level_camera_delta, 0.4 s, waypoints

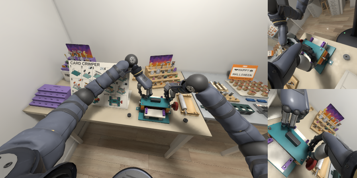R 211 406 373, 0 100 1, -13 -1 99, 21, tips 13 27 125, 24 64 126, 6 64 125, -10 41 66, -21 39 60. L 61 408 394, 0 100 0, -81 0 59, 18, tips 15 -30 124, 24 -63 125, 6 -62 124, -10 -40 64, -21 -39 57. Base. Camera 522, 0 67 74, 100 0 0

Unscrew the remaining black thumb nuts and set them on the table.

R499501500499474500485t503506499i500499500m500501500r500500500l500500500 L501500499500475500484t503477492i499511497m499509497r500500495l501500497 B500500500
